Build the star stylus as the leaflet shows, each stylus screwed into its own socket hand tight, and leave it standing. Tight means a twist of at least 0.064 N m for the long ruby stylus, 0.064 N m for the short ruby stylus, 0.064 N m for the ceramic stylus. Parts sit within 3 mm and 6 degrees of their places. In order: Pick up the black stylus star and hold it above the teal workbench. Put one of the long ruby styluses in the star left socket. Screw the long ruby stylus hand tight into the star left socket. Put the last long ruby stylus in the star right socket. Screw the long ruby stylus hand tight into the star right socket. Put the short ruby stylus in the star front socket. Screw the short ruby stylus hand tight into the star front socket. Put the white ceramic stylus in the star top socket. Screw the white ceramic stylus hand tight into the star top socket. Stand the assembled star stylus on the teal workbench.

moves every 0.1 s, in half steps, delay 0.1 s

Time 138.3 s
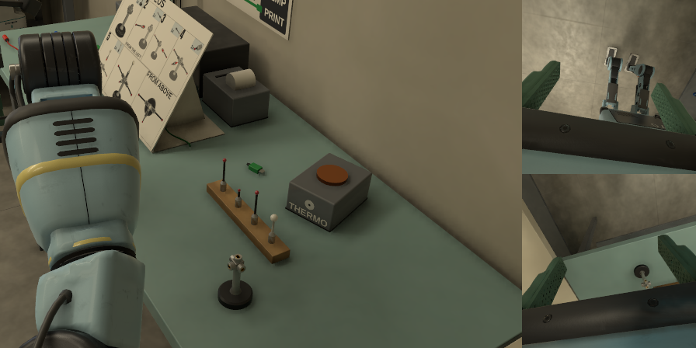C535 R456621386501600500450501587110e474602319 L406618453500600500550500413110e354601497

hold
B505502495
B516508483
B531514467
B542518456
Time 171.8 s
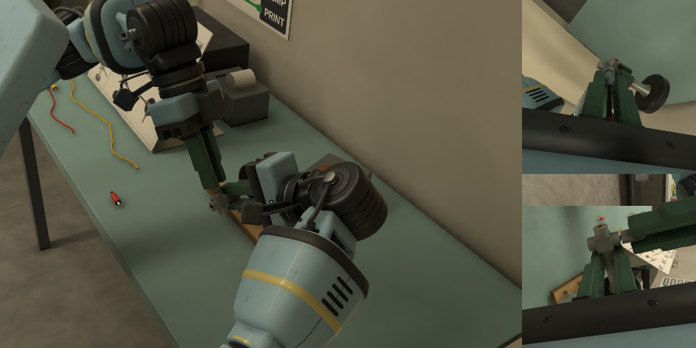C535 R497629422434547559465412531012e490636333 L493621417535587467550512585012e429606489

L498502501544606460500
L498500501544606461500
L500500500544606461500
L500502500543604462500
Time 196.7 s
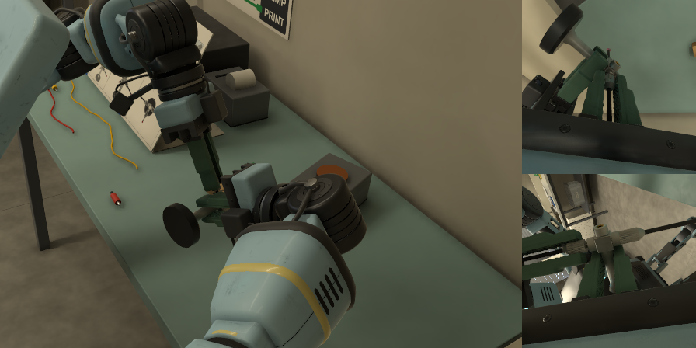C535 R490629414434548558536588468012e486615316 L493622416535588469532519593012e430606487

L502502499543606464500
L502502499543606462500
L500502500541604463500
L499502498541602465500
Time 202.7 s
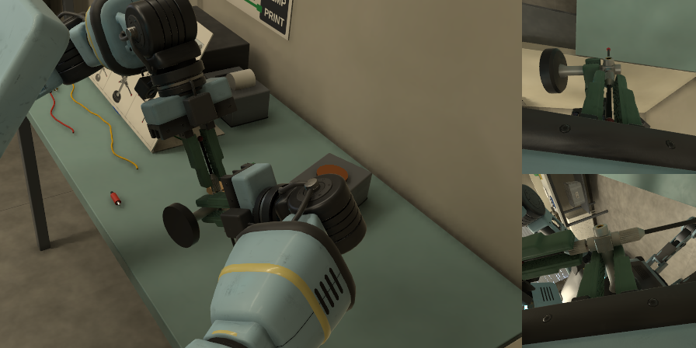C535 R490629414434548558536588468012e486615316 L493621417535588469586483548012e431608487

L500500500543606462500
L499500498543604462500
L499500498543606464500
L499500498543606464500
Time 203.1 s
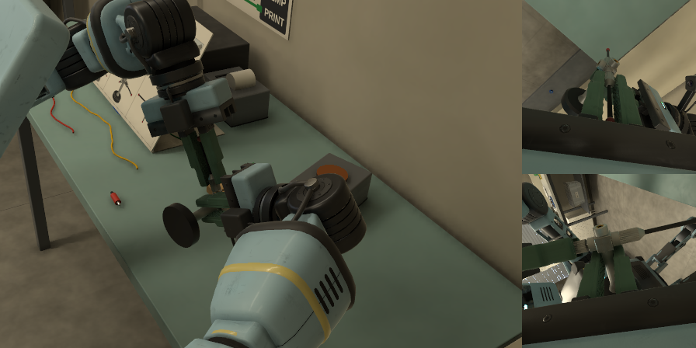C535 R490629414434548558536588468012e486615316 L493621417535588469583455467012e432611487

L499500498541606465500
L499500498540602466500
L500500500541602465500
L499500498541602465500
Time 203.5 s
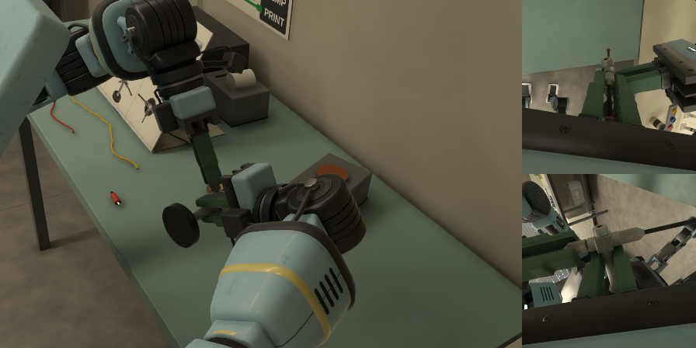C535 R490629414434548558536588468012e486615316 L493621417535588469519460410012e433613486

L499500498540602466500
L499500498540602466500
L500500500528568475514
L499500498498494501509e495496504
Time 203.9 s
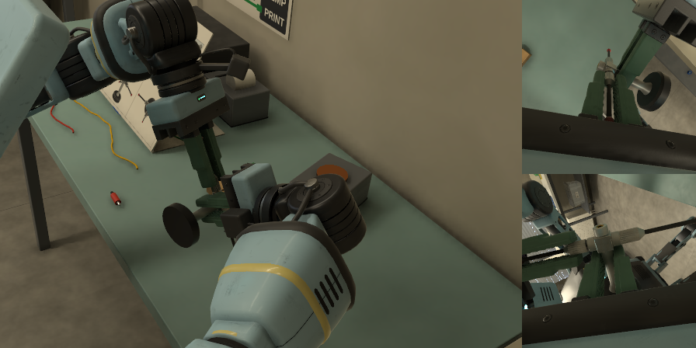C535 R490629414434548558536588468012e486615316 L493621417535588469446492417012e434614485

L499500498470428526500e493492505
L500500500460402534500
L501500502459398535500
L500500500459398535500
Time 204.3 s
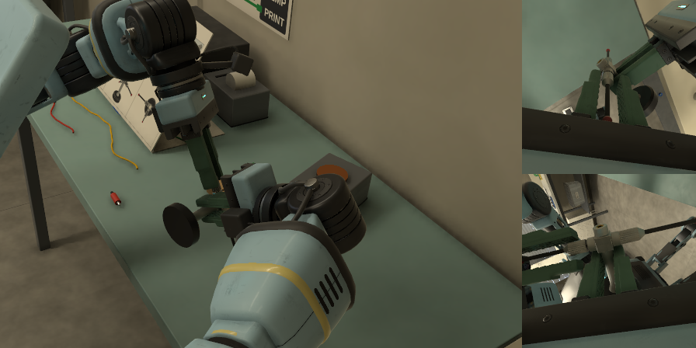C535 R490629414434548558536588468012e486615316 L493621416535588469495469405021e434613486

L500500500459398537500
L500500500459396537500
L500500500459396535500e492488506
L499500503457394536500
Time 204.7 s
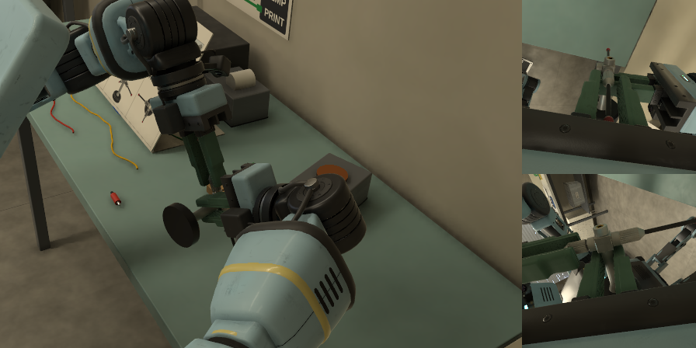C535 R490629414434548558536588468012e486615316 L493621416535588469568453443021e433612486

L499500503455394537500
L500500500457394538500
L500500500457394538500
L499500498457394538500
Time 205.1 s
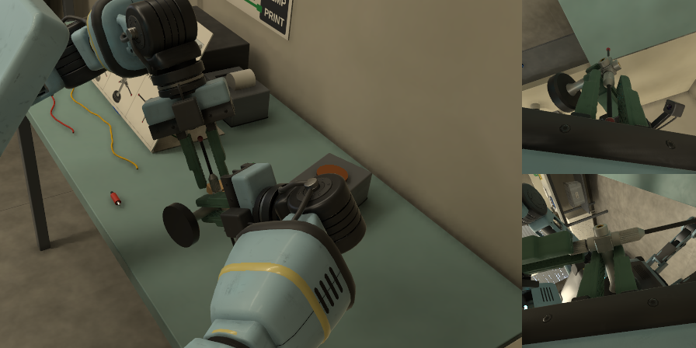C535 R490629414434548558536588468012e486615316 L493621417535588469593472524021e432610487

L500500500457394536500e489484505
L500500500457394536500
L498498501457392538500
L500498500457394538500
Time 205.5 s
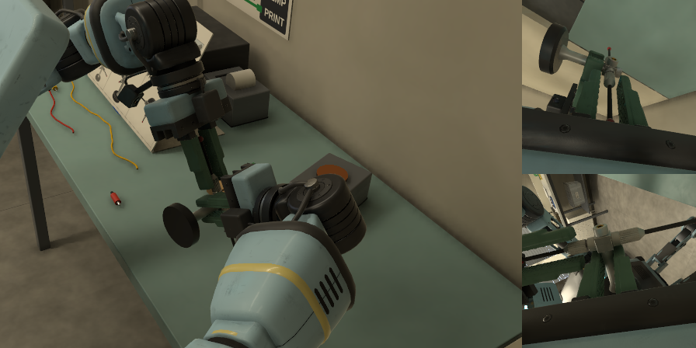C535 R490629414434548558536588468012e486615316 L493621417535588468548513587021e430607488

L500500500457396538500
L500500500457394538500
L500500500457392538500
L500500500457394538500
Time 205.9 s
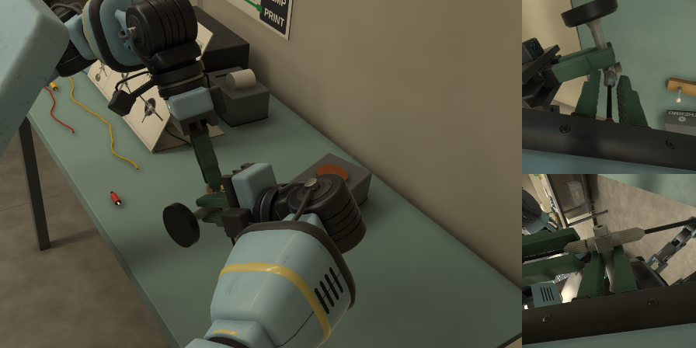C535 R490629414434548558536588468012e486615316 L493621416535588468467543584021e429605488

L500500500459394535500e487480501
L500500500459394537500
L498500501457394538500
L500500500457396536500
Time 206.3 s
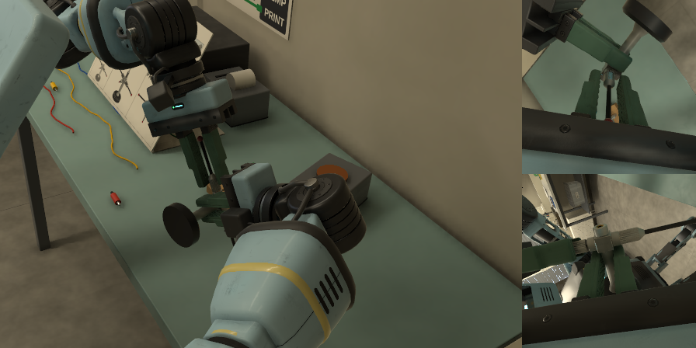C535 R490629414434548558536588468012e486615316 L493621416535588469411541517021e426601488

L500500500460402534500
L498500501475438522500
hold
hold
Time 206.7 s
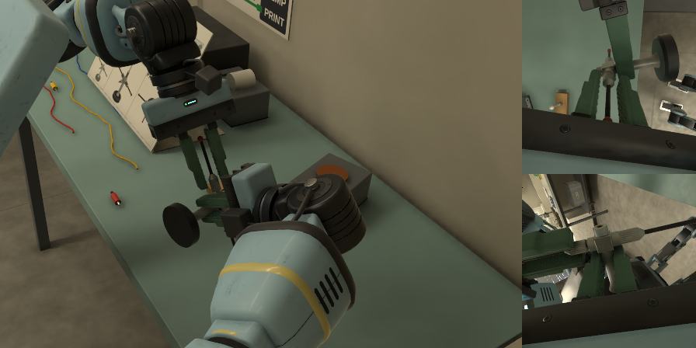C535 R490629414434548558536588468012e486615316 L493621416535588468412520458021e425598488

hold
L500498500518544486488e501500497
L500500500535588470500
L500500500543604462500
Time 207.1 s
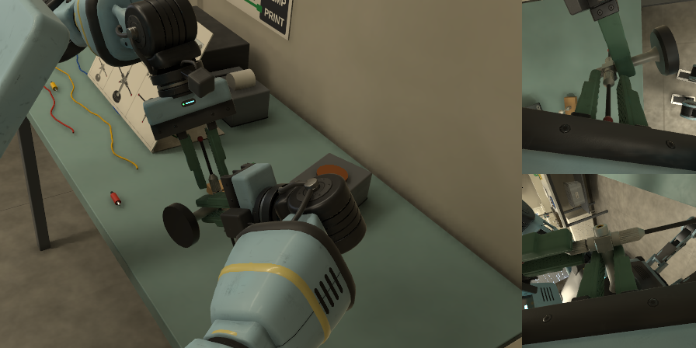C535 R490629414434548558536588468012e486615316 L493621417535588468407530480021e425598488

L500500500543604462500
L499500498543606464500
L501500497543606464500
L501502497543606462500
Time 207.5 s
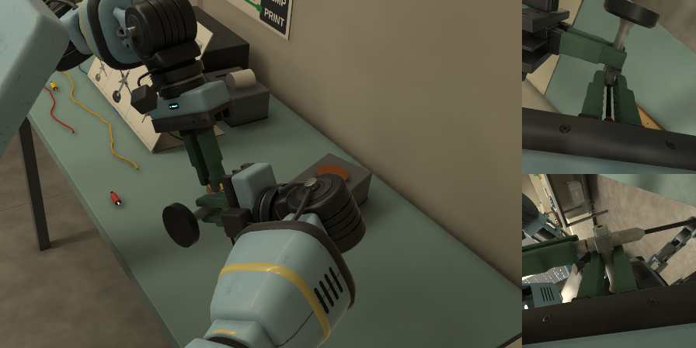C535 R490629414434548558536588468012e486615316 L493621417535588469435547560012e427602488

L500502500543606462500
L500502500543606462500
L500500500541606465500
L499500498543606464500
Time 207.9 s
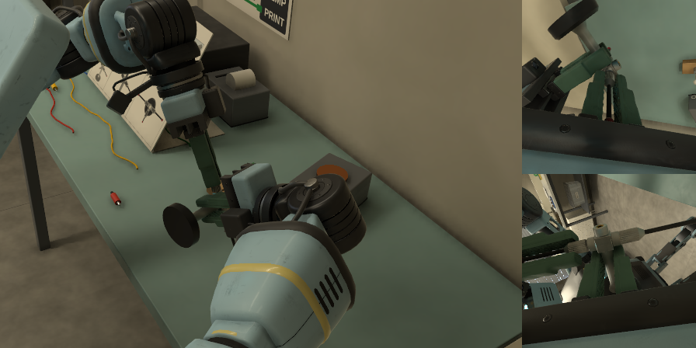C535 R490629414434548558536588468012e486615316 L493621417535588469512529595012e429606488

L499502498543606462500
L499502498541606463500e504508500
L500502500543606462500
L500500500543606462500
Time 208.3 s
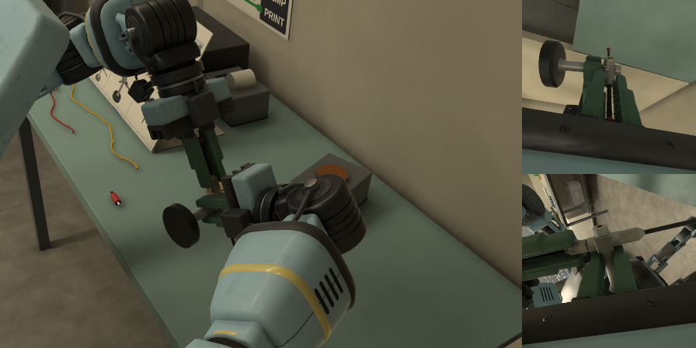C535 R490629414434548558536587468012e486615316 L493621417535588468580489559012e431608487

L501502497543606464500
L501502497543606464500
L499500498543606462500
L499500498543606462500
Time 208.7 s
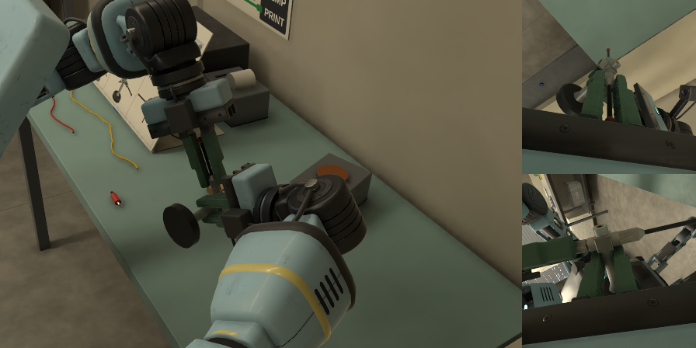C535 R490629413434548558536588468012e486615316 L493621417535588469588457479012e432611487

L499500498543606464500
L501502497541604465500
L501502497540602466500
L500502500541602465500
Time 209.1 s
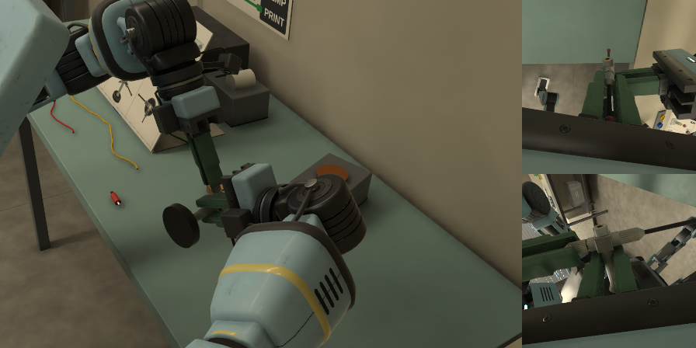C535 R490629413434548558536588468012e486615316 L493621417535588469531457415012e433613486

L499500498541600465500
L499500498540600466500
L501500497540598466514
L501502497516542487509
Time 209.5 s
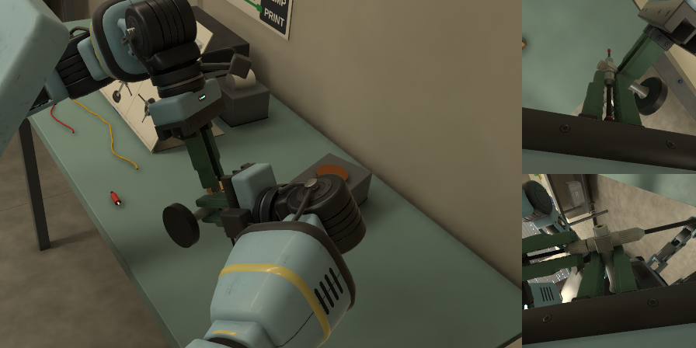C535 R490629414434548558536588468012e486615316 L493621417535588469454487412012e434614486

L499502498484462513500
L500500500465412530500e492488506
L501498502460400534500
L501498502459398535500
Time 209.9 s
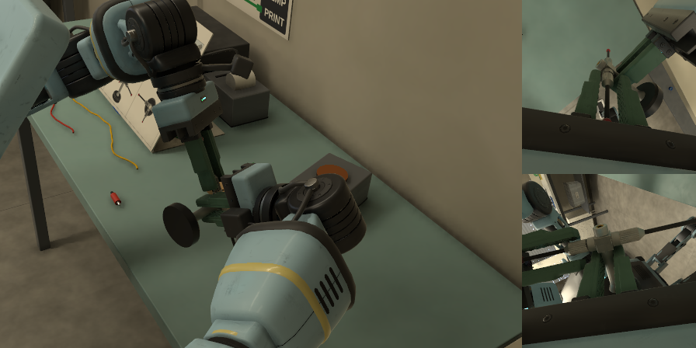C535 R490629414434548558536588468012e486615316 L493621416535588469483473405021e434614486

L500500500459398535500
L498500501459398535500
L498500501457396536500
L500500500457396538500
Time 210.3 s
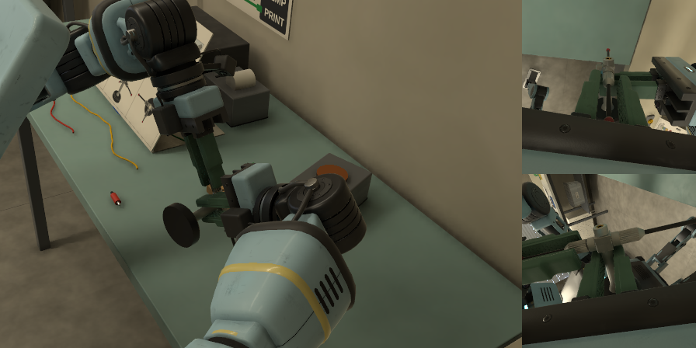C535 R490629414434548558536588468012e486615316 L493621416535588469559453434021e433612486

L500500500457396538500
L500500500457394538500e493486503
L500500500457394538500
L500498500459394535500
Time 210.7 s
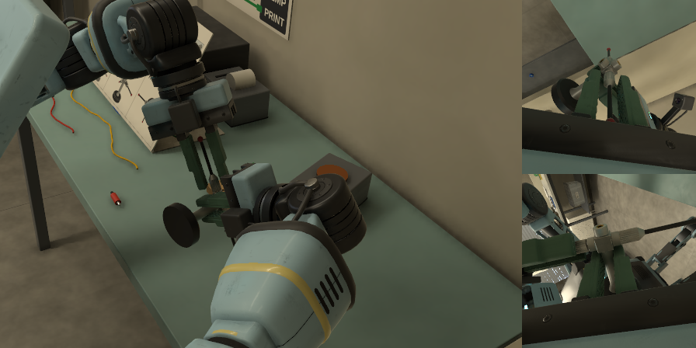C535 R490629414434548558536588468012e486615316 L493621416535588468594468512021e432610487

L500500500459394535500
L500500500457394538500
L500500500457394538500
L498498501457394536500e490482502
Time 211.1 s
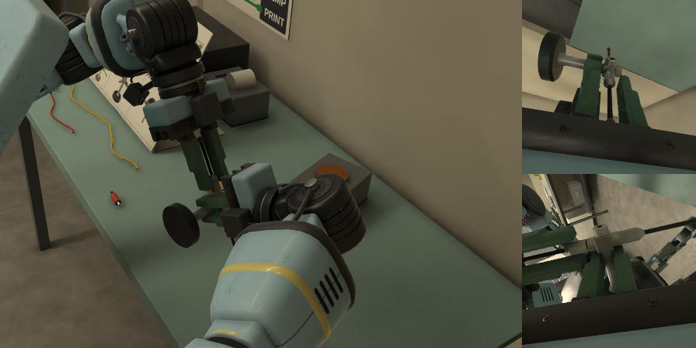C535 R490629414434548558536588468012e486615316 L493621416535588469558506581021e431608487

L498500501457394536500
L500500500457394538500
L500500500457394538500
L500500500457394538500
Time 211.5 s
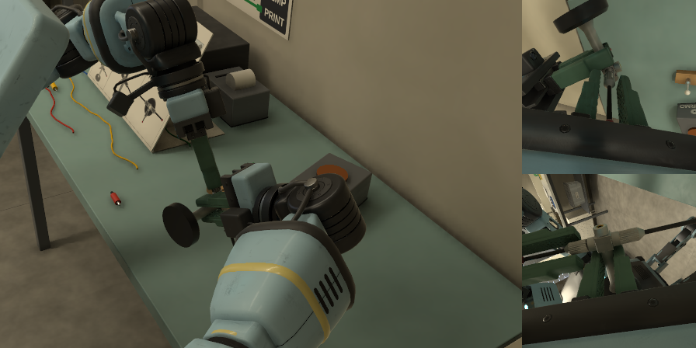C535 R490629414434548558536588468012e486615316 L493621416535588468479540589021e429605488

L500500500457394538500
L500498500457394536500e487480501
L500500500457394536500
L498500501459396537500
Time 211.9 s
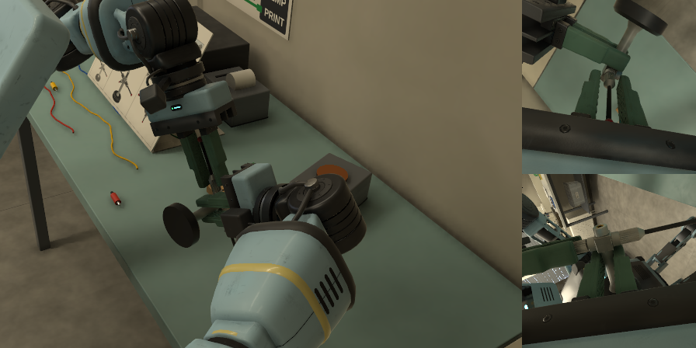C535 R490629414434548558536588468012e486615316 L493621416535588468415545530021e427602488

L498500501457394538500
L500498500473434524488
L500500500507516495500
L500502500531580471500
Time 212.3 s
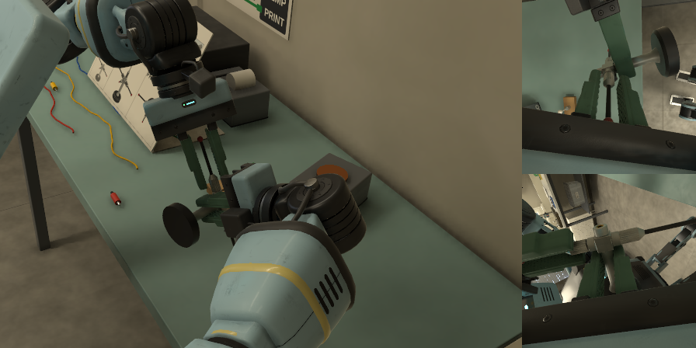C535 R490629414434548558536588468012e486615316 L493621416535588468408526471015e425599488

L500502500541604465500
L500500500543606464500
L499500498543606462500
L500500500543606462500
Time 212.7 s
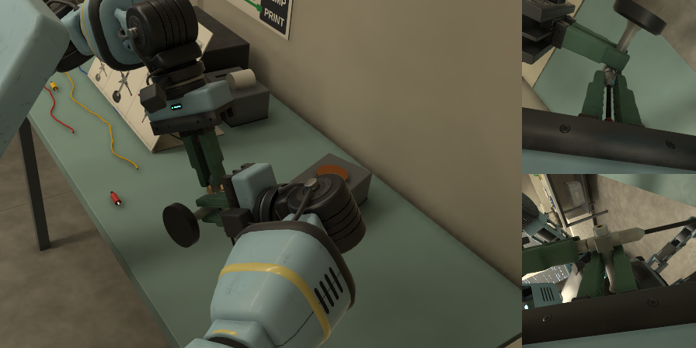C535 R490629414434548558536588468012e486615316 L493621417535588469426546549012e427602488

L500502500543606462500e506510499
L502502499543606462500
L499500498543606462500
L499500498543606462500
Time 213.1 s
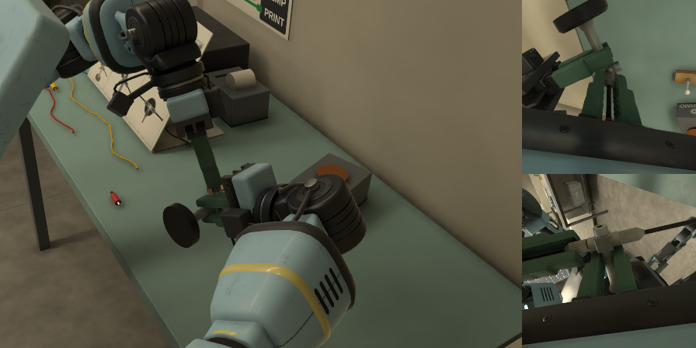C535 R490629414434548558536588468012e486615316 L493621417535588469500534594012e429605488

L500500500543606462500
L500502500543606464500
L502502499543606464500
L501500497543606462500
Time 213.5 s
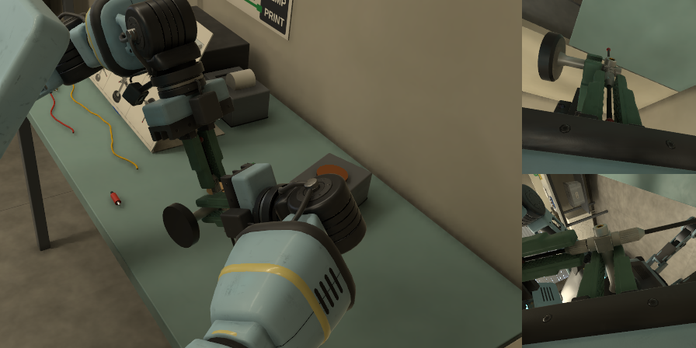C535 R490629414434548558536588468012e486615316 L493621417535588469573495568012e431608487

L499500498541606463500
L499502498541606463500
L499502498543606464500
L499502498543606464500e503502497
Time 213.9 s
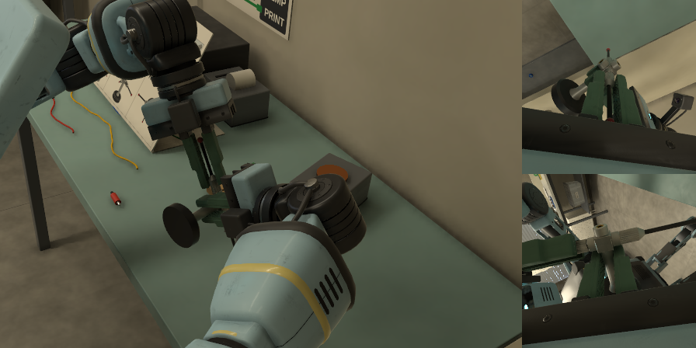C535 R490629414434548558536587468012e486615316 L493621417535588468591460491012e432611487

L501500497543606462500
L499500498541604463500
L499500498541604465500
L499502498541602465500
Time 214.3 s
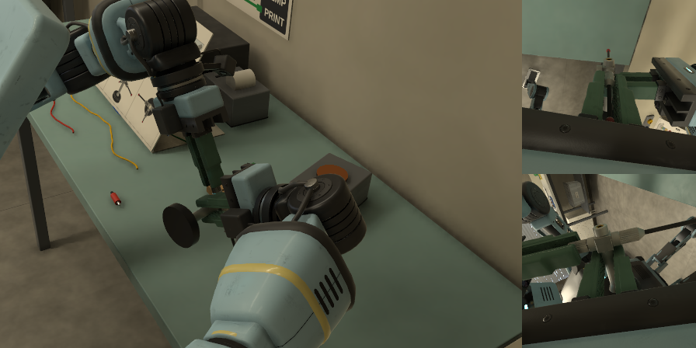C535 R490629414434548558536588468012e486615316 L493621417535588469532457416012e433613486

L499502498540600466500
L499502498540600466500
L499502498541600465500
L499502498537592469500
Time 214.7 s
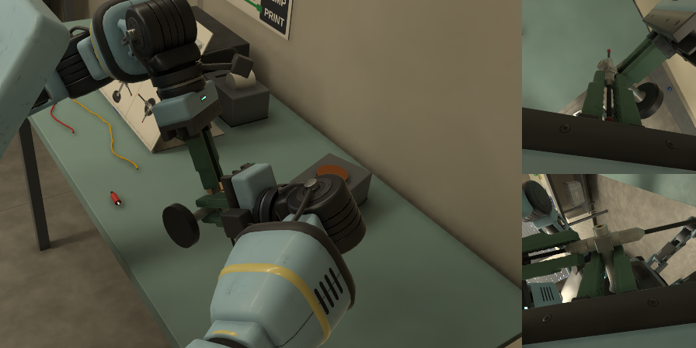C535 R490629414434548558536587468012e486615316 L493621417535588468465481408012e434614486

L499500498523556482500
L501500497508520494500
hold
L499502498
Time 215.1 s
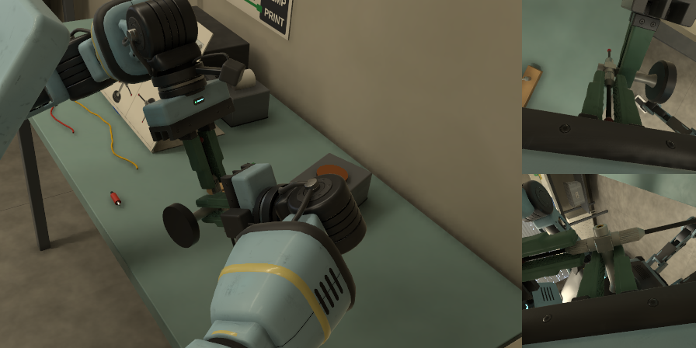C535 R490629414434548558536588468012e486615316 L493621416535588469434499425012e435615485

hold
L500502500495488504514
L499500498481452517509
L499500498466418528500
L500500500460402533500
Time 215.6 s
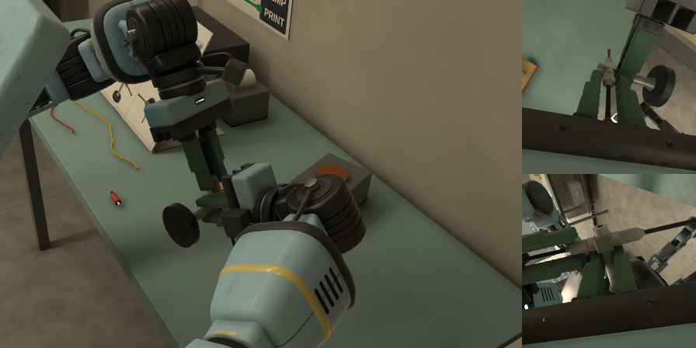C535 R490629414434548558536588468012e486615316 L493622416535588469446492416021e435615485

L501500502459400535500e493488505
L500500500459400537500
L500498500459398535500
L500500500459396535500
